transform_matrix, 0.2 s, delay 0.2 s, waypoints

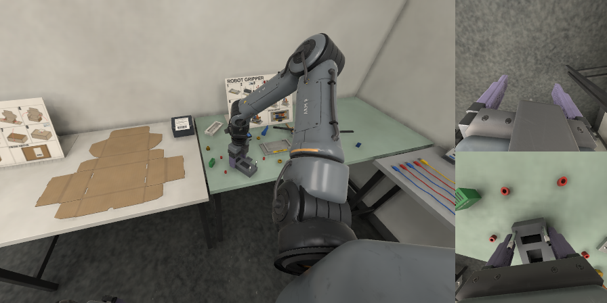R 179 -664 825, 0 0 -100, -60 -80 0, 70. L 488 -49 775, 0 0 -100, 0 -100 0, 94. Base. Head -84 44. Camera 169 -82 1447, 8 -72 -69, -99 -10 0
right matrix: 0.799 -0.601 -0.001 0.179 -0.601 -0.799 0.000 -0.664 -0.001 0.000 -1.000 0.825; gripper: 0.070
left matrix: 1.000 0.000 0.000 0.488 0.000 -1.000 0.000 -0.049 0.000 0.000 -1.000 0.775; gripper: 0.094
base: 0.000 0.000 0.000
head: -1.466 0.766

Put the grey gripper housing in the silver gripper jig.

right matrix: 0.799 -0.601 -0.001 0.179 -0.601 -0.799 0.000 -0.664 -0.001 0.000 -1.000 0.826; gripper: 0.049
head: -1.459 0.768
